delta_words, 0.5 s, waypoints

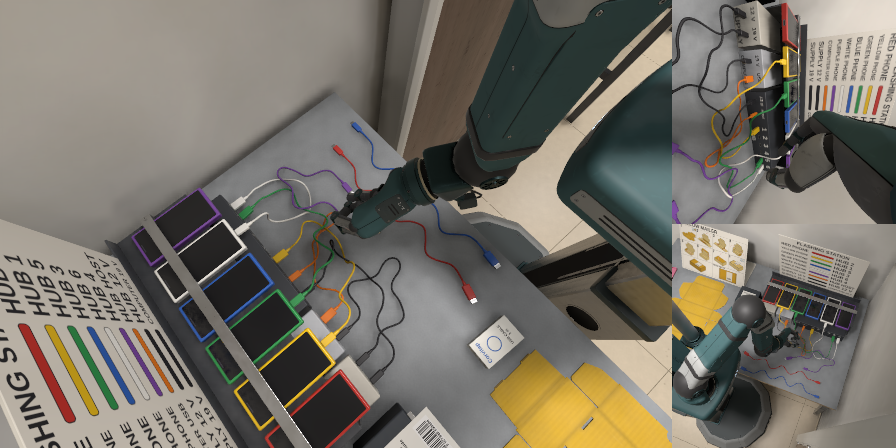R -12 550 209, -53 72 45, -64 0 -77, 13, tips 15 27 125, 15 66 125, 6 44 74. Base. Camera 719, -5 95 31, 100 5 0

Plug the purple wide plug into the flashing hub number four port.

R right 1 near 1 tipaway 0 open 1t500500500i500500500m500500499 B480500501
